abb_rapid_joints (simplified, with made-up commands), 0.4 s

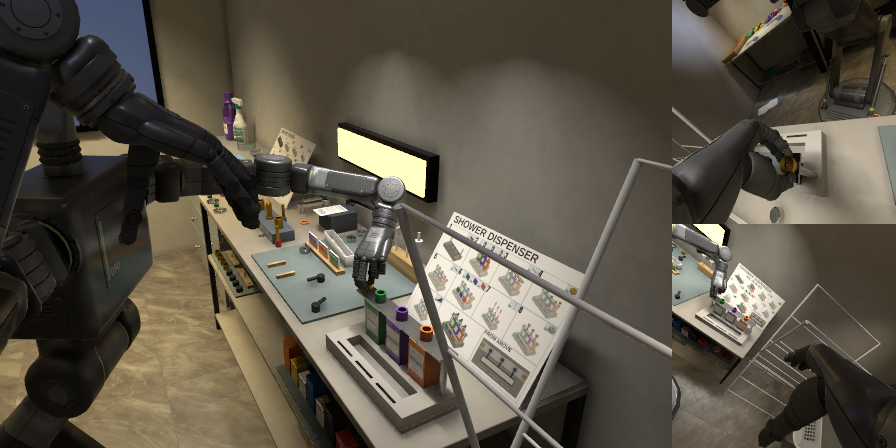R joints 107 67 -39 103 -75 115 -162, 324 -343 548, 0 0 -100, 89 45 0, 96, tips 15 -12 123, 21 106 124, 4 106 125, -13 107 122, -28 104 102. L joints 83 34 -86 50 122 -93 -104, 532 241 156, 0 -1 -100, 48 88 -1, 18, tips 14 -30 124, 23 -64 125, 7 -63 125, -10 -43 56, -22 -42 51. Torso joints 307. Base. Camera 488 -823 736, -2 93 -37, 100 2 -2
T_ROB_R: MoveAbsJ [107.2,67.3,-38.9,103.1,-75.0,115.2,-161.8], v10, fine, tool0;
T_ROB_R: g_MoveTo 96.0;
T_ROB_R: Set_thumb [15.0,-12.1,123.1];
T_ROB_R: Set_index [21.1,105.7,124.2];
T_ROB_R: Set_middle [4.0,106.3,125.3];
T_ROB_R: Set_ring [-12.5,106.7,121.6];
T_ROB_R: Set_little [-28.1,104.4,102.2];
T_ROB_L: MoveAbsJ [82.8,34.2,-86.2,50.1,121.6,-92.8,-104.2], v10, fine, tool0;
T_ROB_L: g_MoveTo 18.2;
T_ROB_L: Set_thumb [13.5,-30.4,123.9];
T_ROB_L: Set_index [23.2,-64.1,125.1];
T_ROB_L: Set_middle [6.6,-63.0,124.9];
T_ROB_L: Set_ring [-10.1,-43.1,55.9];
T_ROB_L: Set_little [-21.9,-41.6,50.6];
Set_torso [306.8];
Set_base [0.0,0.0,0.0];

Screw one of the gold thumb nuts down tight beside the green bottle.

T_ROB_R: MoveAbsJ [107.2,67.4,-38.8,103.2,-74.9,115.2,-161.8], v10, fine, tool0;
T_ROB_R: Set_thumb [14.9,-12.0,123.1];
T_ROB_L: MoveAbsJ [83.4,29.5,-86.9,43.5,119.4,-100.1,-114.5], v80, fine, tool0;
T_ROB_L: g_MoveTo 23.0;
T_ROB_L: Set_thumb [13.6,-28.5,123.3];
T_ROB_L: Set_index [23.5,-67.8,125.2];
T_ROB_L: Set_middle [6.5,-66.6,125.1];
T_ROB_L: Set_ring [-10.0,-42.7,55.9];
T_ROB_L: Set_little [-21.4,-41.4,50.8];
Set_base [0.0,0.1,0.0];
